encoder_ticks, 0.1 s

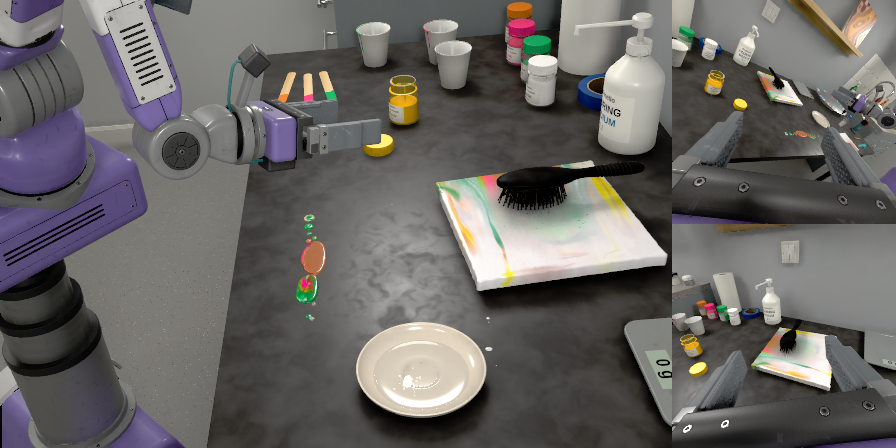R joints 86 8 5 145 114 71 -2, 277 -490 252, 93 -29 -21, -26 -96 14, 94. L joints 10 25 -6 131 79 64 44, 394 49 266, 25 -95 -20, -87 -31 39, 94. Torso joints 202. Camera -322 -1111 699, 55 61 -57, 70 -71 -9
3021,2137,2102,3694,3342,2858,2021,94,2160,2331,1976,3543,2945,2775,2553,94,202

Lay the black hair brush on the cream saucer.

2931,2149,2155,3650,3510,2712,2027,94,2160,2331,1976,3542,2944,2776,2554,94,202
